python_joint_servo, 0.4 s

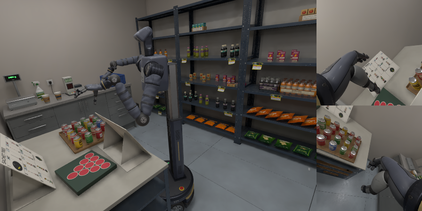R joints 65 103 -67 117 94 -50 0, 422 -449 333, 0 0 -100, 97 26 0, 62, tips 15 9 124, 24 85 125, 6 85 125, -10 40 66, -21 39 60. L joints 22 15 -3 137 7 -86 13, 538 226 398, 57 0 -82, -82 0 -57, 96, tips 15 12 123, 21 -106 124, 4 -106 125, -13 -107 122, -28 -104 102. Torso joints 874. Base. Camera 339 1349 694, -22 -91 -34, -96 26 -9
right.servo_j([1.140, 1.803, -1.165, 2.047, 1.646, -0.870, 0.004])
right.gripper.move(0.062)
right.move_thumb(0.015, 0.009, 0.124)
right.move_index(0.024, 0.085, 0.125)
right.move_middle(0.006, 0.085, 0.125)
right.move_ring(-0.010, 0.040, 0.066)
right.move_little(-0.021, 0.039, 0.060)
left.servo_j([0.384, 0.257, -0.056, 2.396, 0.121, -1.503, 0.228])
left.gripper.move(0.096)
left.move_thumb(0.015, 0.012, 0.123)
left.move_index(0.021, -0.106, 0.124)
left.move_middle(0.004, -0.106, 0.125)
left.move_ring(-0.013, -0.107, 0.122)
left.move_little(-0.028, -0.104, 0.102)
torso.move(0.874)
base.move(0.000, 0.000, 0.000)

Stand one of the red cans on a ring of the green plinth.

right.servo_j([1.141, 1.807, -1.166, 2.047, 1.650, -0.869, 0.000])
right.gripper.move(0.061)
right.move_thumb(0.015, 0.008, 0.124)
left.servo_j([0.386, 0.256, -0.059, 2.395, 0.118, -1.504, 0.228])
base.move(0.036, 0.002, 0.088)
